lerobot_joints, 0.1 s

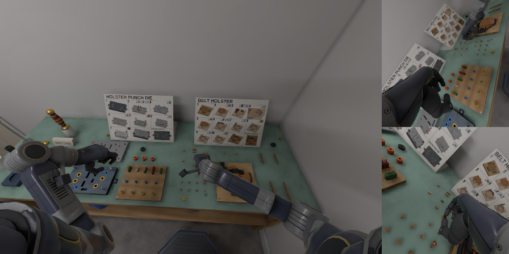R joints 37 32 -98 91 2 -62 56, 449 -17 69, 1 0 -100, 97 23 1, 1, tips 18 34 106, 19 57 108, 6 44 64, -10 43 58, -22 41 52. L joints 63 19 -16 109 48 -115 -60, 359 356 233, 0 0 -100, -78 63 0, 10, tips 17 -29 107, 18 -65 108, 6 -44 74, -10 -40 66, -22 -39 59. Torso joints 729. Base. Head 3 48. Camera 112 5 769, 67 3 -74, 5 -100 0
{"right_j1.pos": 37.1, "right_j2.pos": 32.3, "right_j3.pos": -98.1, "right_j4.pos": 90.9, "right_j5.pos": 1.8, "right_j6.pos": -62.3, "right_j7.pos": 55.5, "right_grip.pos": 1, "right_thumb_x.pos": 17.7, "right_thumb_y.pos": 34.1, "right_thumb_z.pos": 106.2, "right_index_x.pos": 18.7, "right_index_y.pos": 56.6, "right_index_z.pos": 107.5, "right_middle_x.pos": 6.3, "right_middle_y.pos": 44.4, "right_middle_z.pos": 64.4, "right_ring_x.pos": -9.7, "right_ring_y.pos": 42.5, "right_ring_z.pos": 57.6, "right_little_x.pos": -21.8, "right_little_y.pos": 41.1, "right_little_z.pos": 52.0, "left_j1.pos": 62.9, "left_j2.pos": 19.4, "left_j3.pos": -16.2, "left_j4.pos": 109.4, "left_j5.pos": 48.0, "left_j6.pos": -115.1, "left_j7.pos": -60.1, "left_grip.pos": 11, "left_thumb_x.pos": 17.3, "left_thumb_y.pos": -28.8, "left_thumb_z.pos": 106.5, "left_index_x.pos": 17.8, "left_index_y.pos": -64.8, "left_index_z.pos": 108.0, "left_middle_x.pos": 6.3, "left_middle_y.pos": -43.5, "left_middle_z.pos": 74.2, "left_ring_x.pos": -10.1, "left_ring_y.pos": -40.1, "left_ring_z.pos": 66.0, "left_little_x.pos": -21.6, "left_little_y.pos": -39.2, "left_little_z.pos": 59.2, "t1.pos": 729.4, "forward.pos": 0.0, "left.pos": 0.0, "turn_left.pos": 0.0, "pan.pos": 3.0, "tilt.pos": 48.0}

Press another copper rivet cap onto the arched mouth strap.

{"right_j1.pos": 51.6, "right_j2.pos": 34.9, "right_j3.pos": -106.0, "right_j4.pos": 94.6, "right_j5.pos": 5.3, "right_j6.pos": -58.7, "right_j7.pos": 51.5, "right_grip.pos": 0, "right_thumb_x.pos": 17.8, "right_thumb_y.pos": 37.3, "right_thumb_z.pos": 104.6, "right_index_x.pos": 19.4, "right_index_y.pos": 52.7, "right_index_z.pos": 105.2, "right_middle_x.pos": 6.3, "right_middle_y.pos": 44.5, "right_middle_z.pos": 64.4, "right_ring_x.pos": -9.8, "right_ring_y.pos": 42.3, "right_ring_z.pos": 57.5, "right_little_x.pos": -21.3, "right_little_y.pos": 40.7, "right_little_z.pos": 52.0, "left_j1.pos": 62.9, "left_j2.pos": 19.3, "left_j3.pos": -16.2, "left_j4.pos": 109.4, "left_j5.pos": 47.9, "left_j6.pos": -115.0, "left_j7.pos": -60.1, "left_grip.pos": 11, "left_thumb_x.pos": 17.3, "left_thumb_y.pos": -28.7, "left_thumb_z.pos": 106.5, "left_index_x.pos": 17.8, "left_index_y.pos": -64.7, "left_index_z.pos": 107.9, "left_middle_x.pos": 6.3, "left_middle_y.pos": -43.7, "left_middle_z.pos": 73.6, "left_ring_x.pos": -10.4, "left_ring_y.pos": -40.5, "left_ring_z.pos": 65.4, "left_little_x.pos": -21.2, "left_little_y.pos": -38.8, "left_little_z.pos": 58.9, "t1.pos": 729.9, "forward.pos": 0.0, "left.pos": 0.1, "turn_left.pos": 0.0, "pan.pos": 3.1, "tilt.pos": 48.0}
